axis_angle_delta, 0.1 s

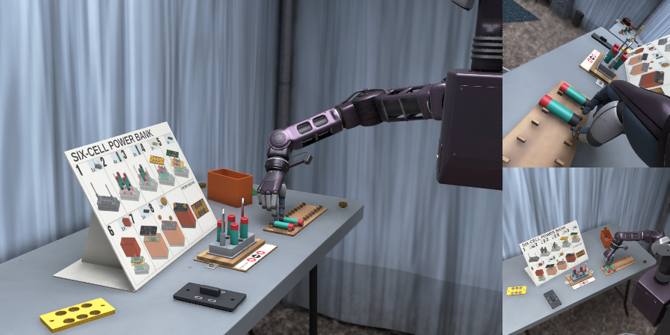R 513 -160 28, -17 2 -98, 11 99 0, 15, tips 12 20 104, 13 59 105, 5 37 62, -8 34 56, -18 33 50. Base. Camera 98 1244 505, 32 -92 -23, -94 -34 3

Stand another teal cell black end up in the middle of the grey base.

position: -0.3 0.0 -0.3; gripper: 1.6; thumb: 0.0 0.0 0.0; index: 0.0 0.0 0.0; middle: 0.0 0.0 0.0; little: 0.0 0.0 0.0
base: 0.0 0.0 0.0
